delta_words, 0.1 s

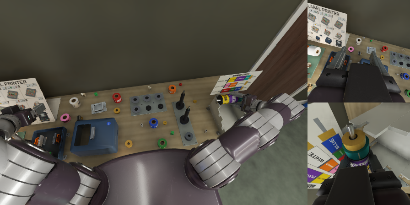R 476 753 502, -53 51 68, 10 83 -55, 54. L -499 525 298, -20 61 76, 97 1 26, 72. Base. Camera 902, 0 85 53, 100 0 0

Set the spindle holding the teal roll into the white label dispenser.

R down 4 tipaway 0 close 9 L tipaway 0 B500500500
